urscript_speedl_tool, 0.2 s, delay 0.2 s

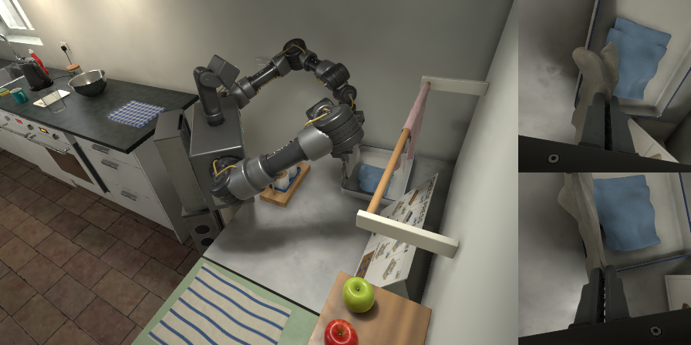R 225 831 969, 36 91 22, 86 -23 -45, 4. L 279 831 1084, 16 97 -20, 88 -23 -41, 3. Base. Camera 1026, -10 66 75, 99 14 0

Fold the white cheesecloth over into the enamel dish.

speedl(in_tool([0.060, 0.130, 0.072, -0.22, 0.02, -0.04]), a=5) # right
rq_move(241) # right
speedl(in_tool([0.080, 0.134, 0.037, -0.21, -0.02, 0.01]), a=5) # left
rq_move(243) # left
set_base([0.000, 0.000, 0.00])
